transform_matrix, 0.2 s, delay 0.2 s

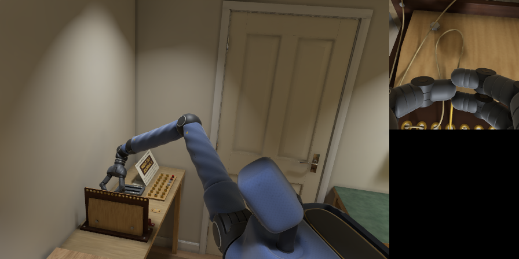R 491 -938 178, 30 63 -71, -91 41 -1, 0, tips 0 -10 158, 15 6 159, -15 8 160. Base. Camera 442 475 1073, -26 -91 -33, -97 25 7
matrix: -0.291 -0.910 0.295 0.491 -0.652 0.414 0.635 -0.938 -0.700 -0.008 -0.714 0.178; gripper: 0.000; thumb: 0.000 -0.010 0.158; index: 0.015 0.006 0.159; middle: -0.015 0.008 0.160
base: 0.000 0.000 0.000

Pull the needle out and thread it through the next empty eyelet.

matrix: -0.264 -0.910 0.321 0.496 -0.594 0.416 0.689 -0.929 -0.760 -0.009 -0.650 0.206; thumb: 0.000 -0.007 0.157; middle: -0.015 0.004 0.158
